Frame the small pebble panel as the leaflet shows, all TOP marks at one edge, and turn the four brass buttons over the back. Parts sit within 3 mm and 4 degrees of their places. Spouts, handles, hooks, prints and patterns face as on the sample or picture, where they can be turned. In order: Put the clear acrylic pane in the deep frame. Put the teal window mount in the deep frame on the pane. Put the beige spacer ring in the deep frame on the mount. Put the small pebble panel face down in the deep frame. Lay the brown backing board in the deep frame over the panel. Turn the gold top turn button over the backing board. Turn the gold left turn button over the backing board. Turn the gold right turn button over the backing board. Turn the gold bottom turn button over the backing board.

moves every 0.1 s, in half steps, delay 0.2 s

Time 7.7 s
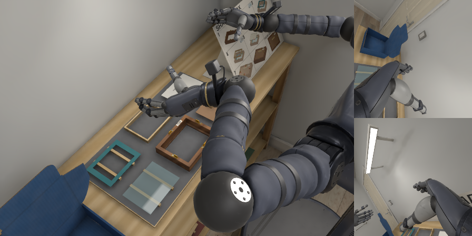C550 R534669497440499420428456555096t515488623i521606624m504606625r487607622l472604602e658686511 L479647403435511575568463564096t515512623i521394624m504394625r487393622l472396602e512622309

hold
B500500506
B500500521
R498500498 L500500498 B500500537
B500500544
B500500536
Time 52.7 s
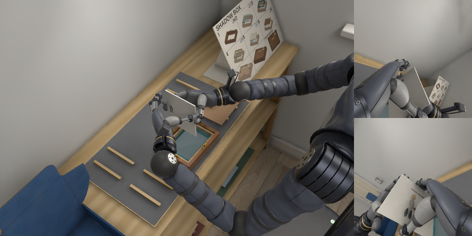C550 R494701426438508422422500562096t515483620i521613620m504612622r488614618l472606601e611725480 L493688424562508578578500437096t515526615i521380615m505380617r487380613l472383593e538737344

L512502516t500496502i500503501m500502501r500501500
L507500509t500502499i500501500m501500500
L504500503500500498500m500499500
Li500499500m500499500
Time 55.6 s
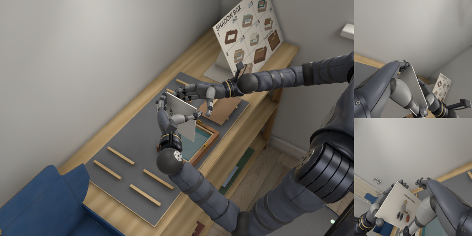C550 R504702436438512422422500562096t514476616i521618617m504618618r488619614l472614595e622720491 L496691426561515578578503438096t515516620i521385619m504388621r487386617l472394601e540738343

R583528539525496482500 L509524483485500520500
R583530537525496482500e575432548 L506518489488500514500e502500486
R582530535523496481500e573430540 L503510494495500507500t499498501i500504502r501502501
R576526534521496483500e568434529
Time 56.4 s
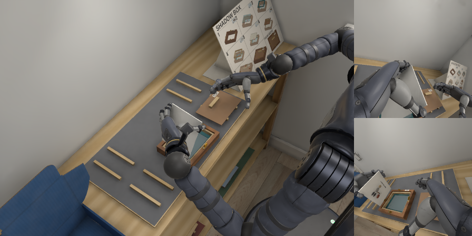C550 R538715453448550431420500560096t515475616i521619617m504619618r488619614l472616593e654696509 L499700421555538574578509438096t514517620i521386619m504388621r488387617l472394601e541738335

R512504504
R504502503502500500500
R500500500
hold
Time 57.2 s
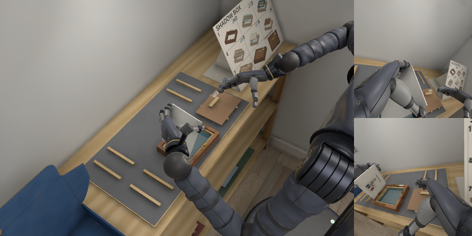C550 R544717456452557434419500559096t515476616i521615619m504617619r488617615l472614595e659691510 L499700421555538574578509438096t514517620i521386619m504388621r488387617l472394601e540738335

Rt500511503i500488502m500487501r500489502l500491505 L502518502496498501500
Rt500513502i500489500m500488500r500488500 L506510501495500503500
Rt500510501i500488500m500488500r500488500l501494503 L508508501493500503500
Rt500504500i500488500m500488500r500488500l500498501 L507508509490500502500
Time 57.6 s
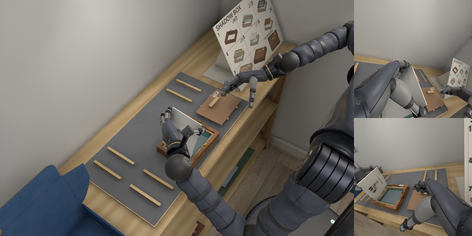C550 R544717456452557434419500559088t515493624i521595625m504598625r487599622l472599605e659691510 L499705421554540574578508438096t515516620i521385619m504387622r487386618l472394601e543739334

Rt500507500i500487500m500488500r500488500l500498501 L502510514486500502500
Rt500512500i500494500m500488500r500488500l500492503 L497510518484500501500
Rt500512500i500495500m500495500r500494500l500488502 L499512518482498501500
Rt500511500i500496500m500495500r500495500l500488501 L507514521479498507500
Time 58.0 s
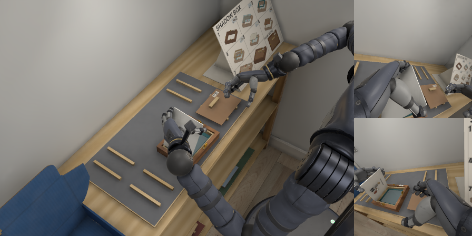C550 R544717456452557434419500559067t515501624i521582625m504585625r487586622l472595607e659691510 L500707423554547570578504438096t514516620i521385619m504387622r487386618l472394601e541738334

Rt500501500i500497500m500499500r500496500l500491500 L514516525477500515500
Rt500505500i500495500m500496500r500497500 L520520525475500520500
Ri500499500m500498500 L522522526472500522500
L520524525472500522500
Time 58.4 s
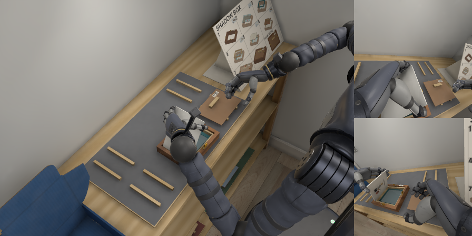C550 R544717455452557434419500559052t515511624i521578625m504579625r488579622l472581609e659691510 L502711428549561562578500438096t515516620i521385619m504387622r487386618l472394601e536736336

Rt500502500i499500500m500499500 L520528525472500522500
Rt500502500i500501500m500500501 L518530525472500522500
Rt500501500m500501500 L517532523472500522500
Rm500501500 L515534519472500522500
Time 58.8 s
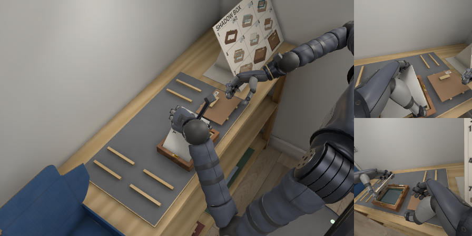C550 R544717455452557434419500559046t515515624i521576625m504577625r488578622l472580609e659691510 L506718433536582545578500438096t515516620i521385619m504387622r487386618l472394601e530733340

L516534517472500522500
L514536516472500522500
Rm500499500 L510536514475500520500
L507530509477500517500
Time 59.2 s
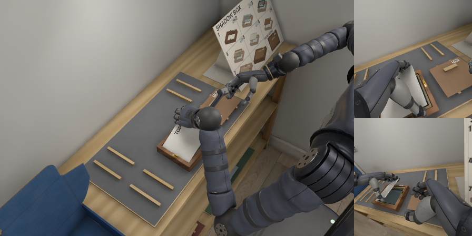C550 R544717455452557434419500559047t515516624i521577625m504578625r488578622l472580609e659691510 L509727436521594526578500438096t515516620i521385619m504387622r487386618l472394601e527731345

L503526505481500515500
L502522502484500514500
L502518502486500510500
L502510500i500504502m500501500r501503501
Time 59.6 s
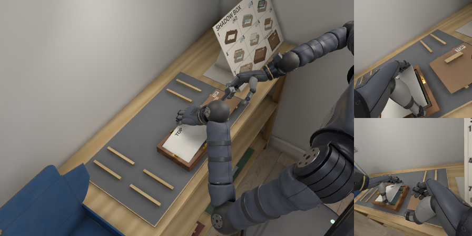C550 R544717456452557434419500559046t515516624i521577625m504577625r488578622l472580609e659691510 L509732437510599513579500438096t515516620i521385619m504387622r487386618l472394601e526730348

hold
L500500498500500500500
L500500500
R500500502500500498500 Lt499498500i500503501m500501500r500502501
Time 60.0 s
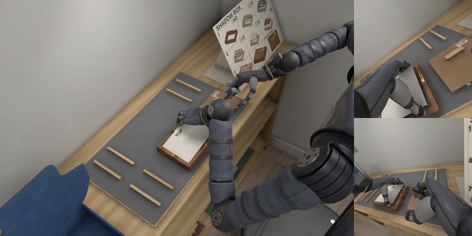C550 R544717455452557434419500559046t515516624i521577625m504577625r488578622l472580609e659691510 L509734437507599509579500438096t515516620i521385619m504387622r488387618l472394601e525729349

R493502505507500493500 Lt500499500i500501500r500501500
R484502510516500490500 L500498500t500501500i500499500m500499500r500499499
R475502514523500485500 Lt500502499i500498499m500497499r500498498l500498498
R473504520527500480500 L500494500t501504498i500497497m500496497r500496498l500496497
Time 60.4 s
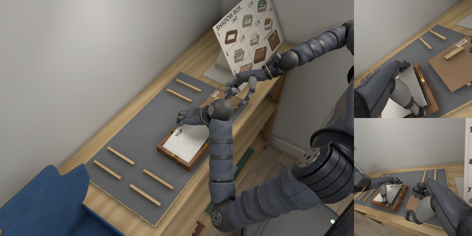C550 R544718456454561436419500559046t515516624i521577625m504577625r488578622l472580609e658691511 L509734437507599509579500438096t515517620i521385619m504387622r488386617l472394601e525729350

R471504520530500478500 L500484500t500504497i500496496m500495496r500495497l500494496
R471504520530500478500 L499472496t502506497i500496497m500495496l500489492
R471506518530500478500 L492468476507500495500t500505498i500498499r500497498l499491493
R471506520530500478500e427480501 L483466455514500490500t499504498l499494495
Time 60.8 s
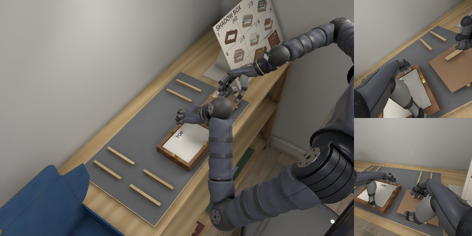C550 R537720462465581452419500559046t515516624i521577625m504577625r488578622l472580609e642689513 L509731437507599509579500438096t516522617i521380615m504382618r488381614l473389598e524728351

R469506517530500478500 L472474431519498485500i500501501
R469506517532500479500 L465484414525498482500
R469510517530500478500 L464488405528498478500
R471514518529500480500 L465488403528500478500e541506395
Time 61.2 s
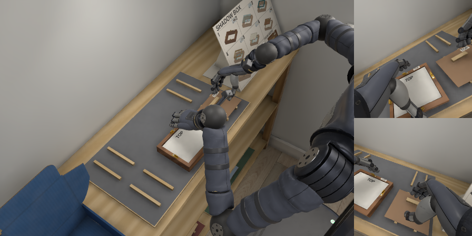C550 R531722467480594472419500559046t515516624i521577625m504577625r488578622l472580609e627685513 L504725424517596522579500439096t515526615i521380616m504380617r488380613l472383593e526729336

R475528516527500482500 L464488405528498478500
R482542513521500485500 L462488405528498478500
R489540508511500492500 L462488405528498478500
R495530503505500497500 L464488405528498478500e550502449
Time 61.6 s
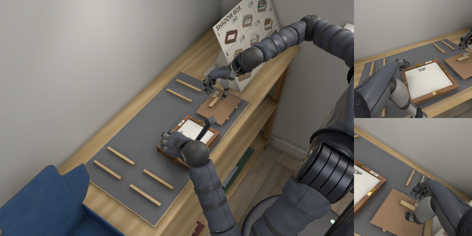C550 R526728471494599491419500559046t515516624i521577625m504577625r488578622l472580609e615684510 L497722404532585542580500440096t515526615i521380616m504380617r488380613l472383593e535729314

R500516500 L466488408527498480500e546504467
L465490412527498480500e534502477
L469492424523500483500e521502485
L475494437518500487500
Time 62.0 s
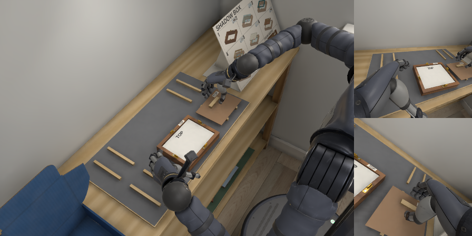C550 R526732471495600493419500559046t515516624i521577625m504577625r488578622l472580609e614686509 L490719387541571557581500441096t515526615i521380616m504380617r488380613l472383593e543730307

L483496455514500488500
L490496472509500491500
L496498487
L499500496
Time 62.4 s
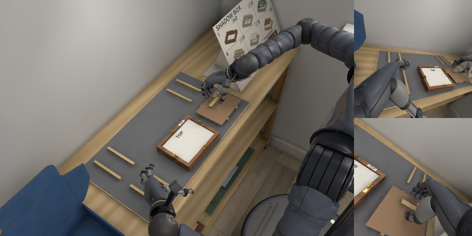C550 R526732471495600493419500559046t515516624i521577625m504577625r488578622l472580609e614686509 L486718375548558566581500441096t515526615i521380616m504380617r488380613l472383593e547730304

hold
hold
R500512500t500504500i500496500m500496500r500496500l500497500
R500522500t500505500i500495500m500495500r500495500l500496500
R500526500t500505500i500495500m500495500r500495500l500496500
